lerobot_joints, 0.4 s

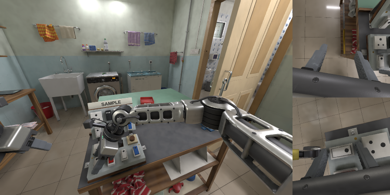R joints 90 13 -95 92 -77 55 -25, 402 120 51, -8 53 -84, 99 16 0, 59. L joints 101 80 -83 135 -102 81 53, 404 281 151, 53 -3 -85, -5 -100 0, 59. Torso joints 299. Base. Camera 131 -17 409, 91 -17 -39, -18 -98 0
{"right_j1.pos": 90.3, "right_j2.pos": 12.7, "right_j3.pos": -95.1, "right_j4.pos": 91.6, "right_j5.pos": -76.8, "right_j6.pos": 54.7, "right_j7.pos": -24.9, "right_grip.pos": 53, "left_j1.pos": 100.9, "left_j2.pos": 79.5, "left_j3.pos": -83.3, "left_j4.pos": 134.6, "left_j5.pos": -101.8, "left_j6.pos": 81.5, "left_j7.pos": 53.1, "left_grip.pos": 53, "t1.pos": 299.5, "forward.pos": 0.0, "left.pos": 0.0, "turn_left.pos": 0.0}

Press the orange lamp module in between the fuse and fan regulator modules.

{"right_j1.pos": 93.6, "right_j2.pos": 13.4, "right_j3.pos": -94.5, "right_j4.pos": 92.6, "right_j5.pos": -74.7, "right_j6.pos": 56.0, "right_j7.pos": -23.2, "right_grip.pos": 53, "left_j1.pos": 101.0, "left_j2.pos": 79.5, "left_j3.pos": -83.2, "left_j4.pos": 134.5, "left_j5.pos": -101.6, "left_j6.pos": 81.6, "left_j7.pos": 53.1, "left_grip.pos": 53, "t1.pos": 298.2, "forward.pos": -0.2, "left.pos": 0.1, "turn_left.pos": 0.0}
